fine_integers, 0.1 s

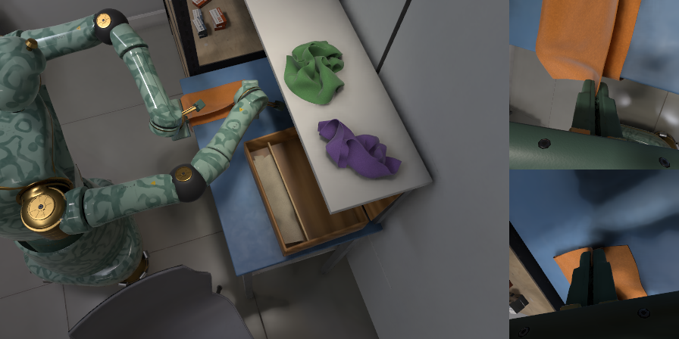R 740 -51 25, 22 50 -84, -35 -76 -55, 2. L 527 -29 26, 28 42 -87, -14 -87 -46, 2. Base. Camera 434 -704 1144, 18 35 -92, 90 -44 0
73976,-5127,2480,-25118,5445,-1487,194,52718,-2912,2622,-26434,2796,-3351,192,0,0,0

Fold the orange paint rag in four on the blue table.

73970,-5209,2375,-25184,5466,-1488,144,52668,-3033,2502,-26369,2795,-3413,0,2,4,4
